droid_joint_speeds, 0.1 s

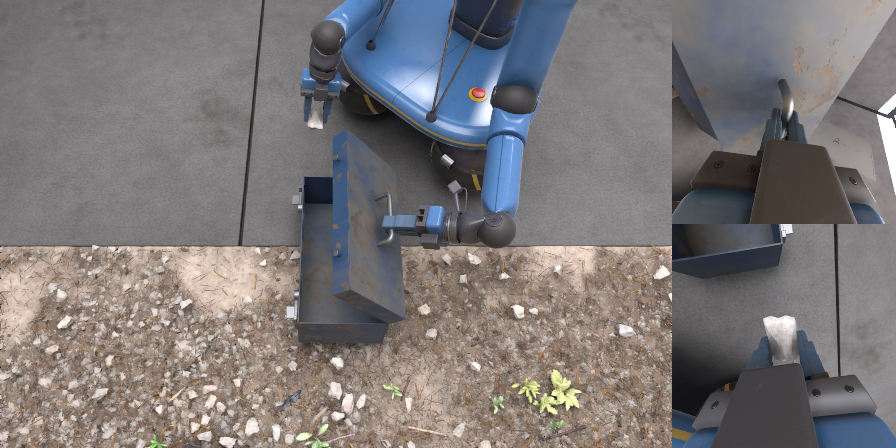R joints -17 -15 119 -2 -89 -30, 386 -132 211, 25 4 -97, 70 -69 16, 38. L joints 31 7 84 68 -92 4, 520 240 273, 45 -81 -37, 25 -29 93, 12. Torso joints 84. Camera 1003 543 1267, -35 -34 -87, -70 71 1

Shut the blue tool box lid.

[0.00, 0.00, 0.00, 0.00, 0.00, 0.00, 0.70, 0.19, -0.04, 0.00, -0.01, -0.16, -0.11, 1.00, 0.000]
